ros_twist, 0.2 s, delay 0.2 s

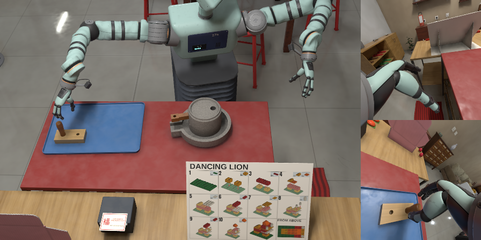R 468 -652 161, -2 0 -100, 64 -77 -1, 44, tips 13 11 104, 18 67 105, 3 68 105. L 527 304 175, 13 -50 -86, -97 -25 0, 81, tips 13 11 103, 18 -88 105, 3 -90 105. Base. Camera 1769 -293 1383, -69 6 -72, 14 99 -6

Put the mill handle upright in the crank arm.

right_twist: {linear: {x: -0.008, y: -0.056, z: -0.052}, angular: {x: 0.03, y: -0.03, z: -0.15}}
right_gripper: {position: 0.044}
right_thumb: {thumb_x: 0.000, thumb_y: 0.000, thumb_z: 0.000}
right_index: {index_x: 0.000, index_y: 0.000, index_z: 0.000}
right_middle: {middle_x: 0.000, middle_y: 0.000, middle_z: 0.000}
left_twist: {linear: {x: 0.000, y: 0.000, z: 0.000}, angular: {x: 0.00, y: 0.00, z: 0.00}}
left_gripper: {position: 0.081}
left_thumb: {thumb_x: 0.000, thumb_y: 0.000, thumb_z: 0.000}
left_index: {index_x: 0.000, index_y: 0.000, index_z: 0.000}
left_middle: {middle_x: 0.000, middle_y: 0.000, middle_z: 0.000}
cmd_vel: {linear: {x: 0.000, y: 0.000}, angular: {z: 0.00}}
